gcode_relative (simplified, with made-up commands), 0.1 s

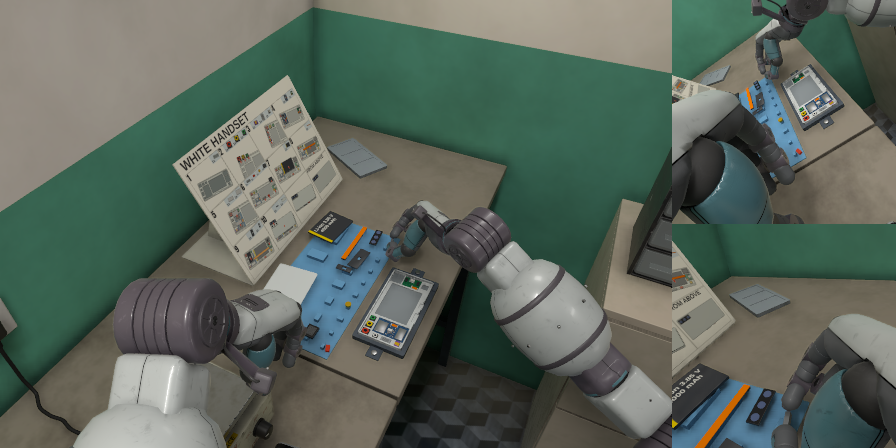R 646 -621 29, 63 11 -77, 20 -98 1, 7, tips 24 37 133, 27 75 135, 9 54 82. L 641 -190 154, 0 0 -100, -2 100 0, 30, tips 21 -33 153, 30 -83 155, 6 -83 154. Base. Camera 368 145 786, 35 -66 -66, -88 -47 0

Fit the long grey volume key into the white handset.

T1 G91 G1 X-3.7 Y6.7 Z0.6 A-2.0 B3.2 C1.9 S0.0
